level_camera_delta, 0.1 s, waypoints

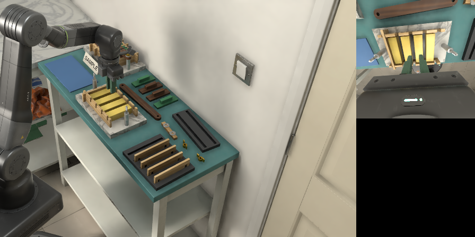R -177 1107 1400, 0 100 0, 60 0 -80, 18. Base. Camera 1234, 5 66 75, 100 -7 0

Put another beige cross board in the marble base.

R517496477499500500500 B500500500
